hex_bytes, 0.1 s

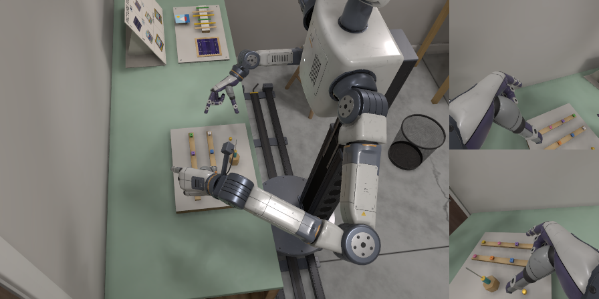R 29 1195 975, 2 67 -74, -100 0 -3, 72, tips 15 -12 123, 15 105 124, 6 43 74, -10 40 66, -21 39 60. L -55 990 590, -4 74 67, 100 2 4, 72, tips 15 12 123, 15 -105 124, 6 -44 75, -10 -40 66, -21 -39 60. Base. Camera 1388, 3 83 55, 100 -3 0

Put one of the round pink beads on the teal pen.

80080080080080080040380080080080080080080080080080080080080080080079A84690B7FF87081B3FD800800800800800800800800800800800800800800800800800800
